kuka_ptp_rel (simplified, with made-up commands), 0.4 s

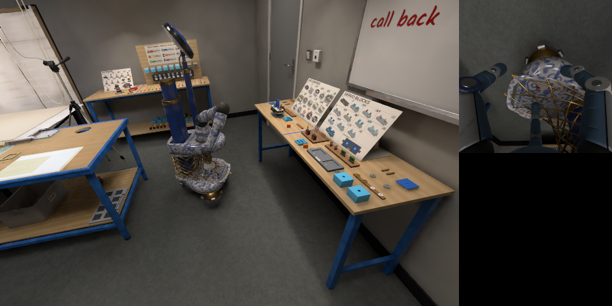R joints 31 57 -39 132 80 35 55, 171 -257 423, -3 14 -99, -97 22 6, 95, tips 0 -60 147, 47 27 147, -45 26 146. Torso joints 229. Base. Camera 665 -1417 1392, -23 82 -53, 97 21 -9

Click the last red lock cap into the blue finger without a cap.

PTP_REL {A1 1.04, A2 0.05, A3 1.20, A4 1.76, A5 2.89, A6 -0.65, A7 -2.70}
GRIP(63.6)
SET_thumb({thumb_x 0.0, thumb_y 9.9, thumb_z 0.2})
SET_index({index_x -11.0, index_y -7.0, index_z 0.2})
SET_middle({middle_x 11.2, middle_y -6.3, middle_z 0.2})
